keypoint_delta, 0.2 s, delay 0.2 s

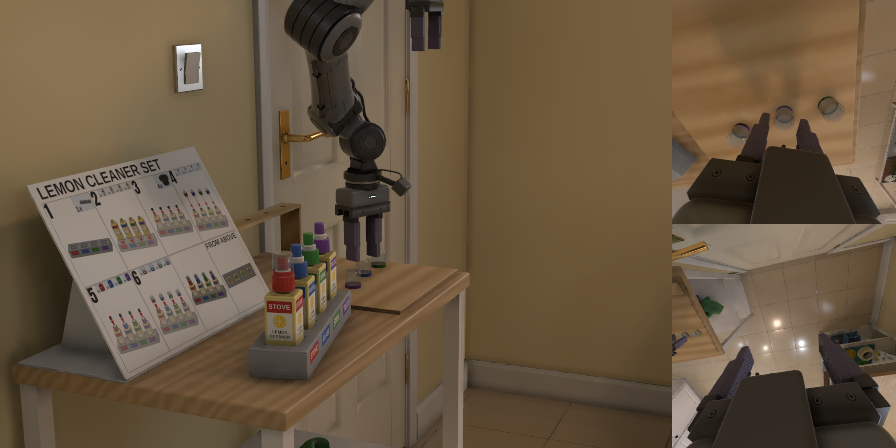R 203 96 2367, 0 100 0, 43 0 90, 94. L 44 452 1861, 0 100 0, 76 0 66, 40. Base. Camera 505, 0 21 98, 100 1 0

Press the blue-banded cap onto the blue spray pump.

R500500500 L500523500500501501500501501 B500500500
